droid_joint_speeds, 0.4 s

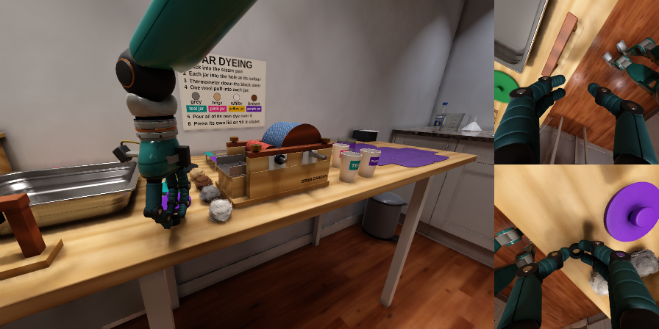R joints 118 8 -122 59 133 -57 71, 508 80 893, 5 -1 -100, 97 -24 5, 13, tips 0 -18 145, 12 11 146, -12 13 146. L joints 88 93 -65 119 -74 92 -86, 377 327 1061, 3 1 -100, -70 -71 -3, 33, tips 0 26 145, 12 -25 147, -12 -25 147. Torso joints 481. Base. Head -9 17. Camera 201 -14 1081, 94 -15 -30, -15 -99 0

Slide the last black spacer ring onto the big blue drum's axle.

[0.36, 0.30, 0.12, 0.40, -0.07, -0.01, -0.28, 1.00, 0.000, 0.000, 0.000, 0.000, 0.000, 0.000, 0.000, 0.000, 0.000, -0.01, -0.01, -0.01, -0.01, -0.01, 0.00, 0.00, 0.73, 0.000, 0.000, 0.000, 0.000, 0.000, 0.000, 0.000, 0.000, 0.000, 0.002, 0.000, 0.000, 0.000, 0.00, 0.00]
